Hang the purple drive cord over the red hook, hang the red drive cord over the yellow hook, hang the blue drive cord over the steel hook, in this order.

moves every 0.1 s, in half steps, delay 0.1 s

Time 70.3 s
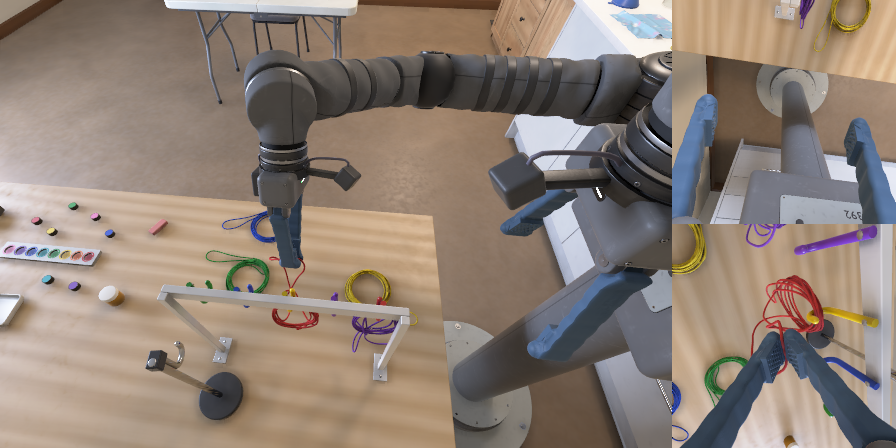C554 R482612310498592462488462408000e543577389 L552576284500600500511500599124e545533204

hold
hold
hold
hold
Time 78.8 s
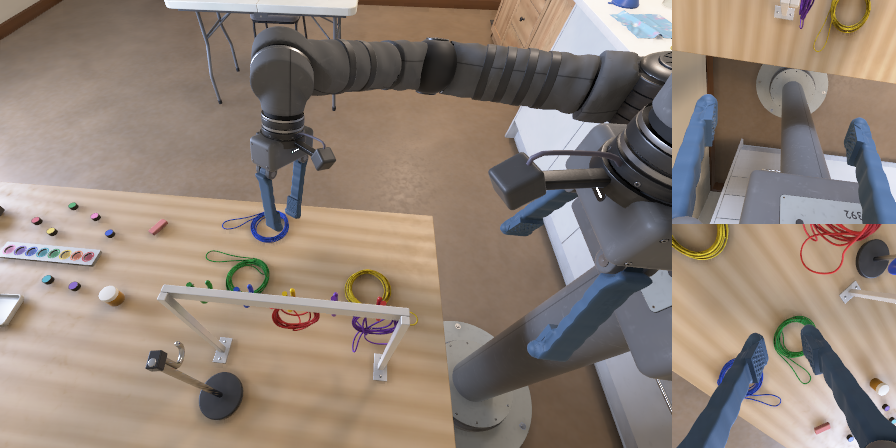C554 R475617337490596475438475426034e547578400 L552576284500600500511500599124e545533204

R474604584514578483500
R475604582514578483500
R475604582514578483500e500526487
R475604582514578483500e495522477
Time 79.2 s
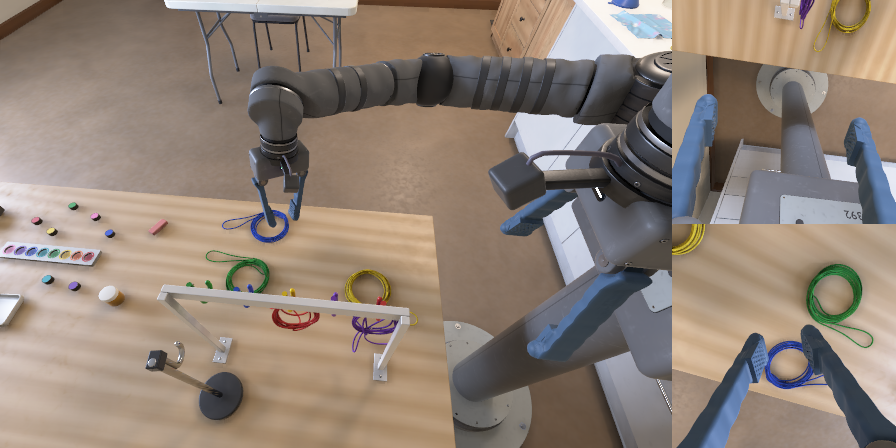C554 R471634350492599487410487459034e548585400 L552576284500600500511500599124e545533204

R476600580513578485500e491514470
R479590571513570487500e489512463
R483574558512556489500
R489546539508536494500
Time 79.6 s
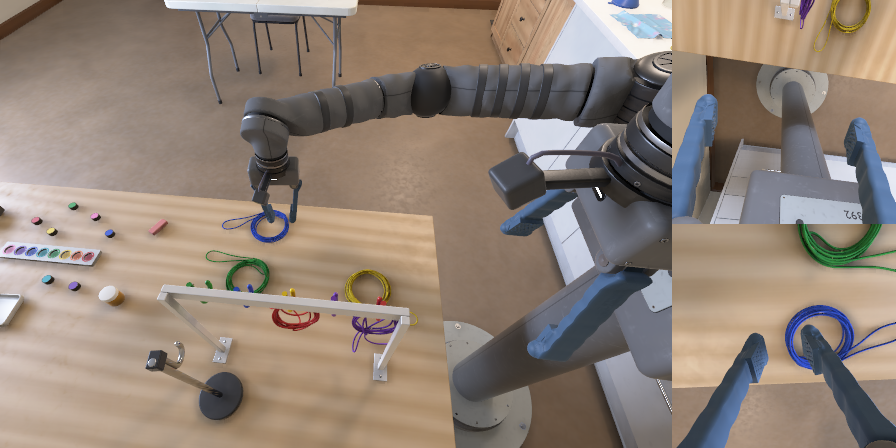C554 R467651364498600496400498501034e546588396 L552576284500600500511500599124e545533204

R496524520
R498508508
hold
hold
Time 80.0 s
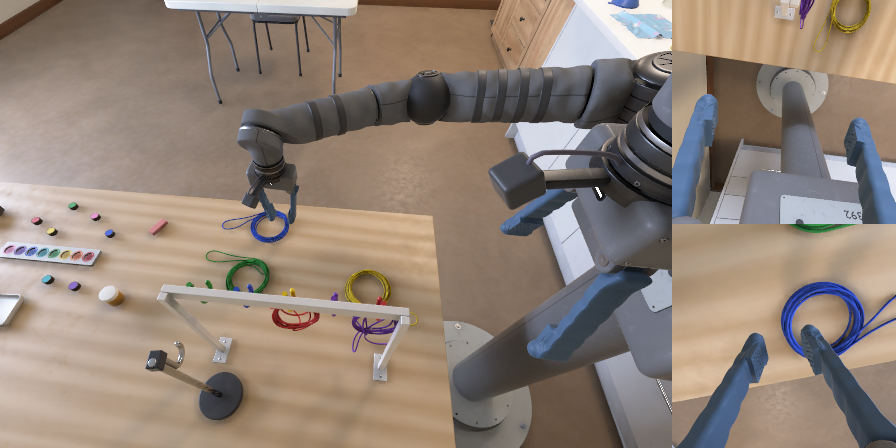C554 R466657368500600500401500517034e546589392 L552576284500600500511500599124e545533204

hold
R497524501
R496548501
R496572501
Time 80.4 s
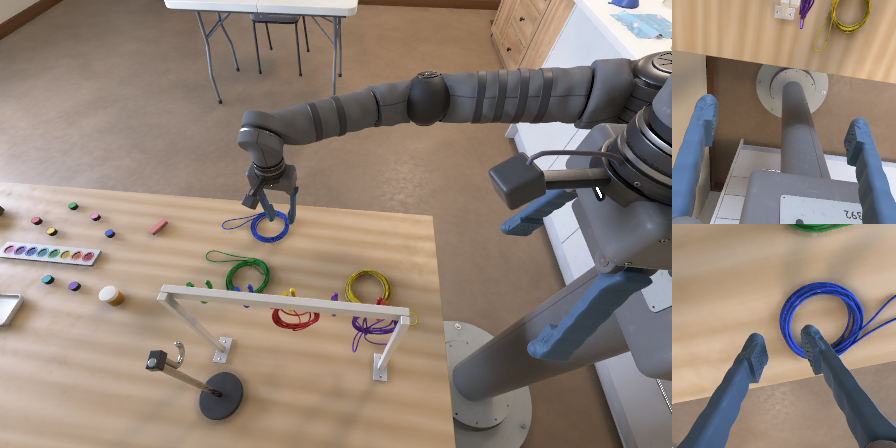C554 R465659369500600500401500517034e545589392 L552576284500600500511500599124e545533204

R496578501
R497568501
R498550499499500502481
R500530500
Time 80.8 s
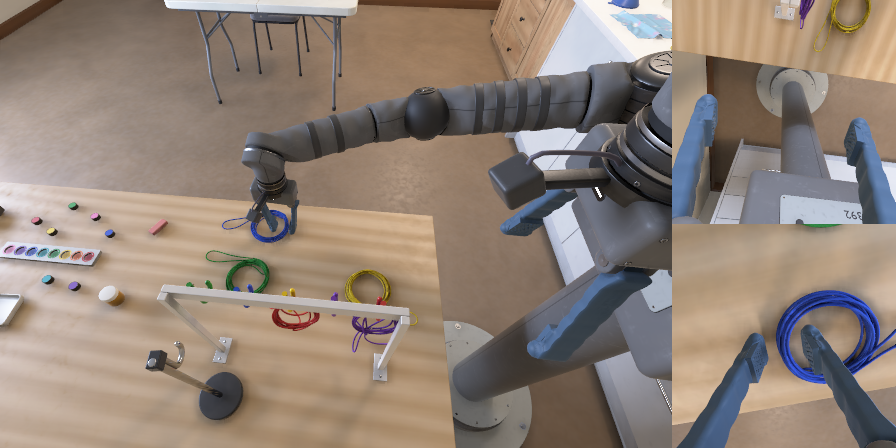C554 R465671369501600500401501517034e545594387 L552576284500600500511500599124e545533204

R500516500502498501476
R506506506502488501500
R515502513500476500500
R522500522500464500500
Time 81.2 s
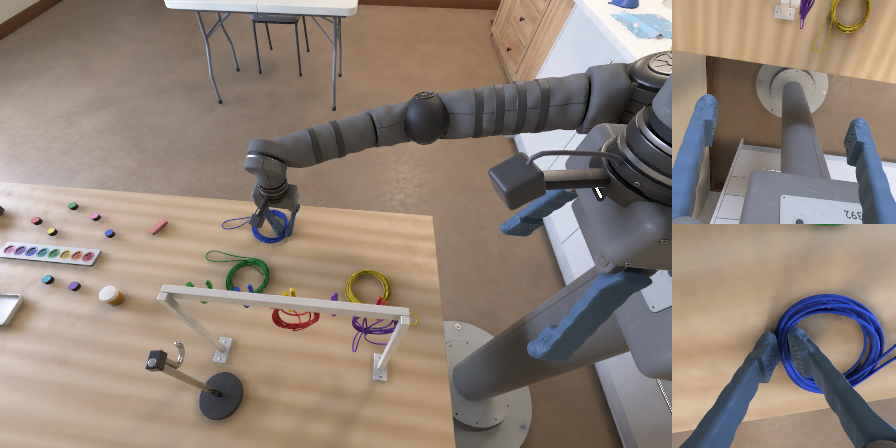C554 R465674369500600500401500514010e546596386 L552576284500600500511500599124e545533204

R527502526500456500500
R530500525500452500500
R529500526500450500500
R529500528498450499500
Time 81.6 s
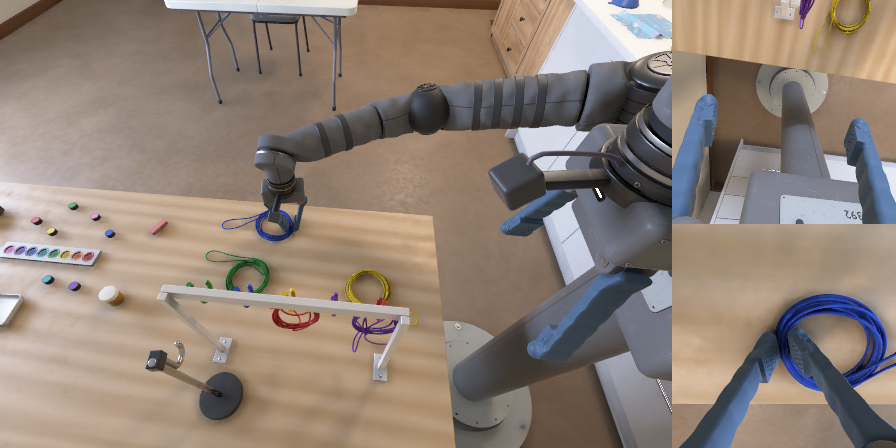C554 R469674373499600501401499489010e549597395 L552576284500600500511500599124e545533204

R525500527499450497500
R525500527501450498500
R523500526500450500500
R521500526500450500500
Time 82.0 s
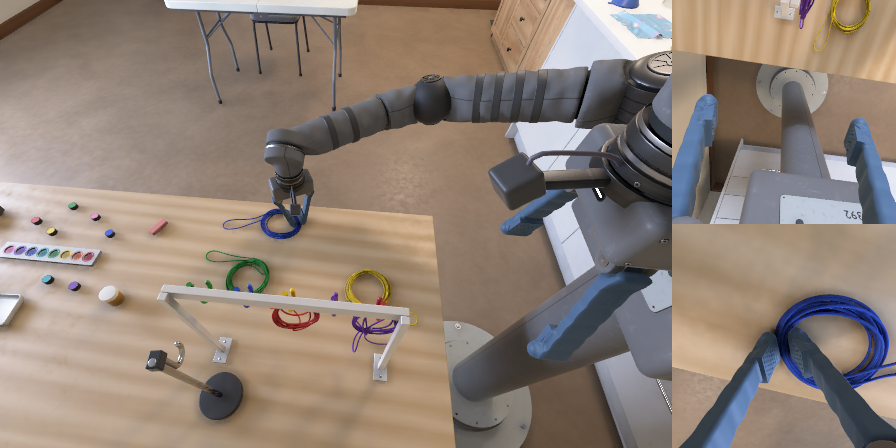C554 R474674377500600500408500461010e552597403 L552576284500600500511500599124e545533204

R521500526500450500500
R519500525501450498500
R518500523499450497500
R516502522498450499500
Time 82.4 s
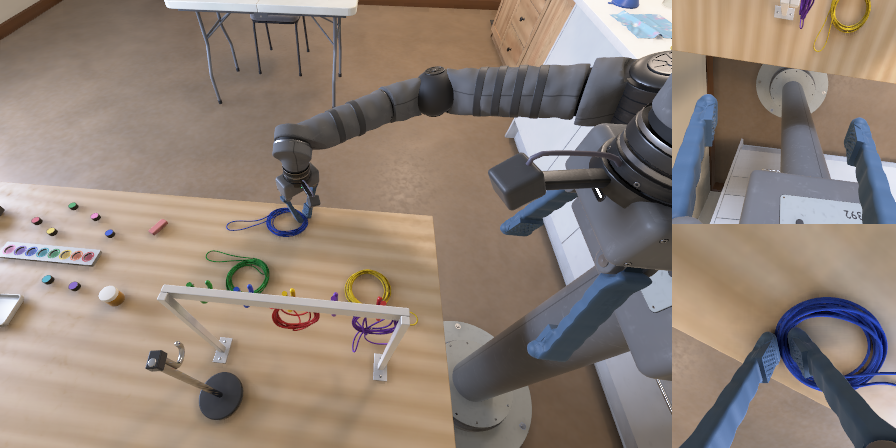C554 R477674382500600501423500436010e555596409 L552576284500600500511500599124e545533204

R515500520500450500500
R515500520500450500500
R515500520500450500500e513500519
R513500517500450500500
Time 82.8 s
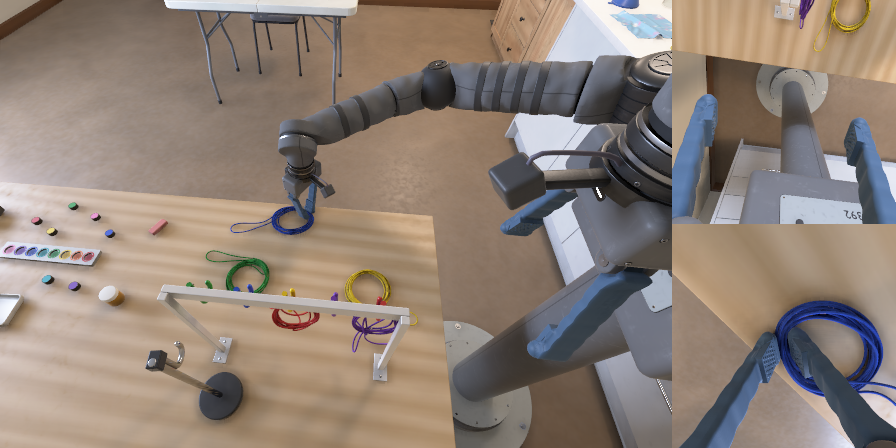C554 R479674385500600500444500417010e557594413 L552576284500600500511500599124e545533204

R513500517500450500500
R512500514500450500500
R512500514500450500507
R510500522496456499500
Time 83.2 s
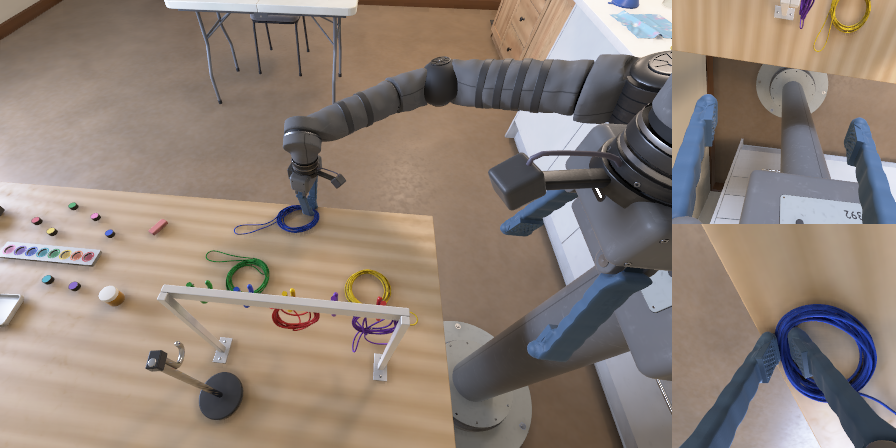C554 R482674388500600500470500404010e559594416 L552576284500600500511500599124e545533204

R508500532491462501530
R508502553480476502500
R508504566469488505532
R508508553461496504500
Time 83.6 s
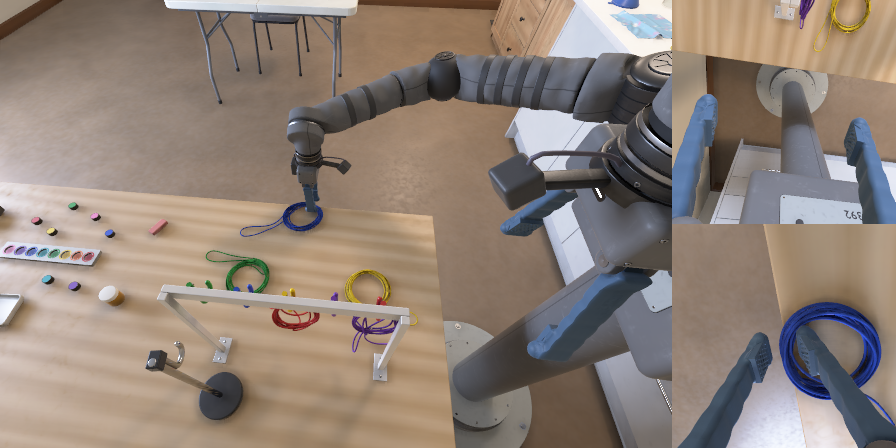C554 R483673394499600494490494401039e561593420 L552576284500600500511500599124e545533204

R503510528459500503500
R499510502457500503500
R498508487456500505500
R497508476456500505500
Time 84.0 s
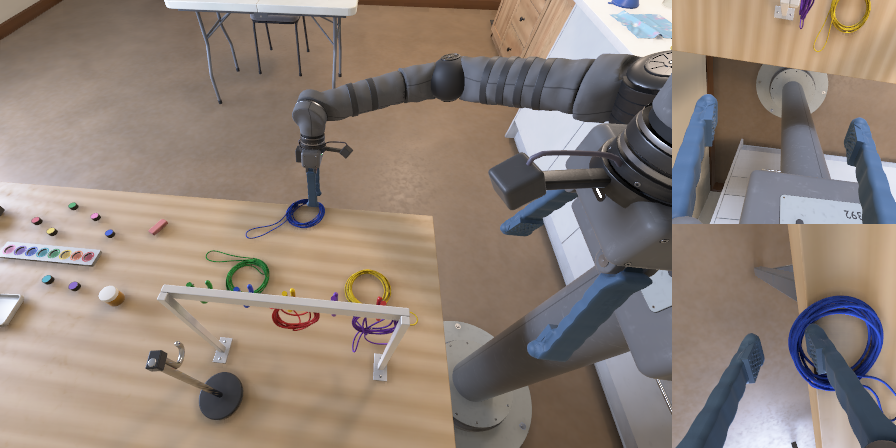C554 R484675398498595470492470405042e567597425 L552576284500600500511500599124e545533204

R497508470458500505497
R497508463459500503500
R496508461461502504500
R499502472468502502486
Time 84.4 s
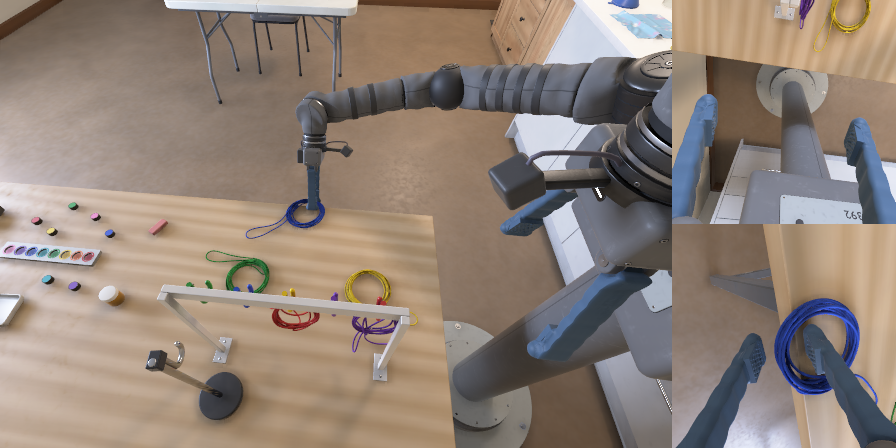C554 R483676393496586449493448415039e568601424 L552576284500600500511500599124e545533204

R500498487480500502473
R501496503491500501500
R501498511498500499486
R501496511
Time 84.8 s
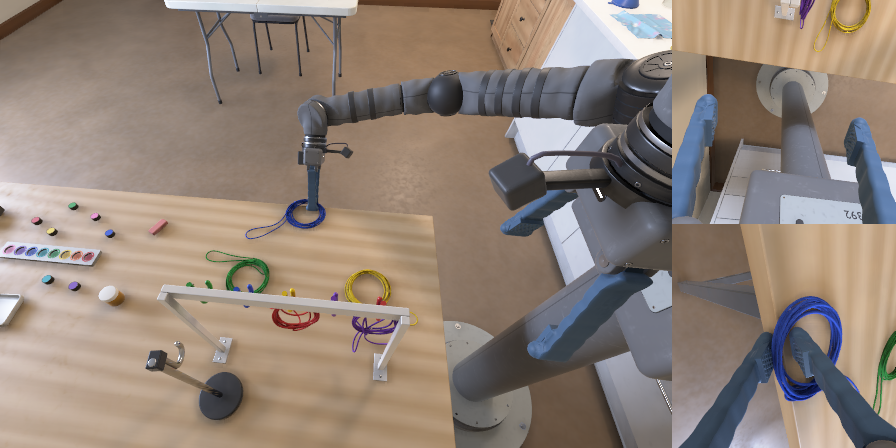C554 R483675390495579438493438422011e567604422 L552576284500600500511500599124e545533204

R501496509
hold
hold
hold
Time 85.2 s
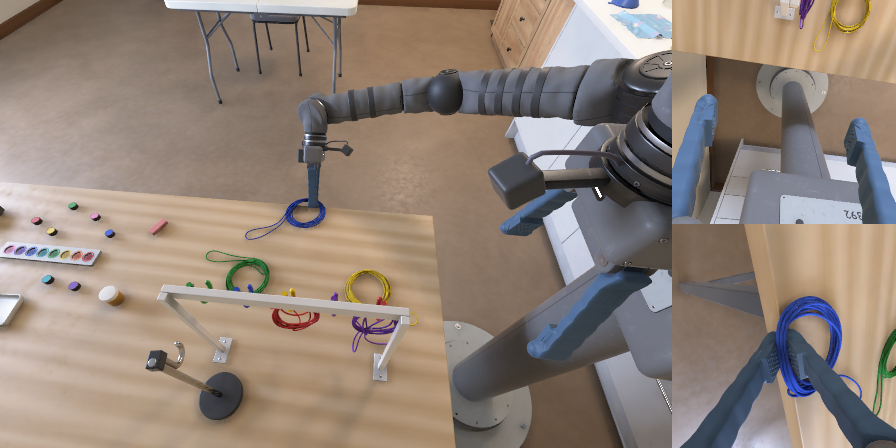C554 R483675391495579439493438422000e567604422 L552576284500600500512500599124e545533204

hold
R499482491
R500462481502498501500
R503434459504486499500
R507414439508472496500
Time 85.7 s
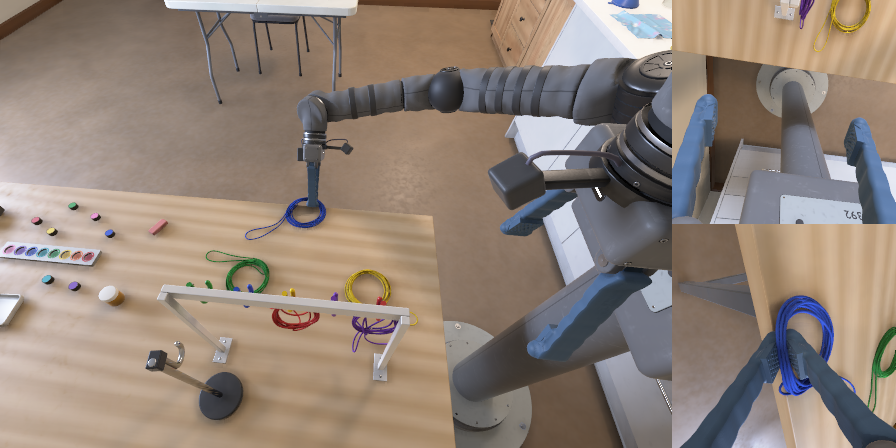C554 R483671390495579439494439421000e568603423 L552576284500600500511500599124e545533204

R512398420511460493500
R514392412514452490500
R515388410516446490500
R515386410517444493500
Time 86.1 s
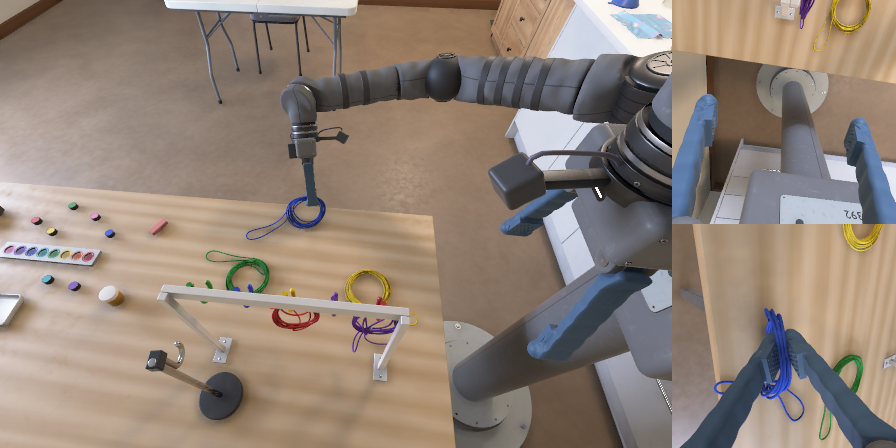C554 R485655377511583445509444418000e562594421 L552576284500600500511500599124e545533204

R514382414520440496500
R514380418521438501500
R511378422523434506500
R510376425524432510500
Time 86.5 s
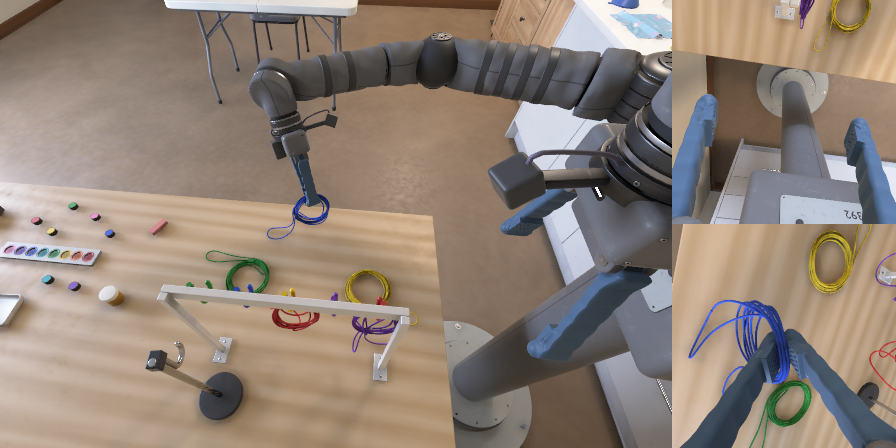C554 R487636363528588461537453420000e551579409 L552576284500600500511500599124e545533204

R509374429525428513500
R507374433526426517500
R505372434525424519500
R505372434527424521500
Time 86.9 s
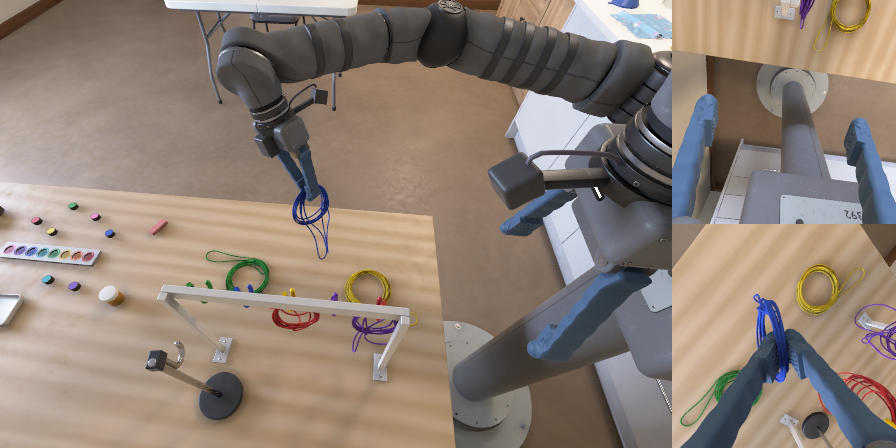C554 R488615351531594487570468436000e545560395 L552576284500600500511500599124e545533204

R505372434527424521500
R503372434527424521500
R503372434525426519500e524400407
R503370434525426519500
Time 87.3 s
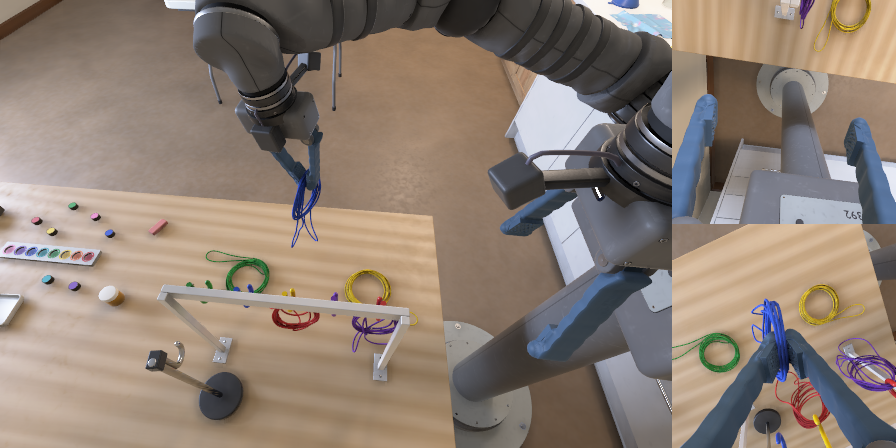C554 R489594340519597512594486469000e546541380 L552576284500600500511500599124e545533204

R503370434525426519500
R501370433527424521500
R502372431527424521500
R500372430527424521500
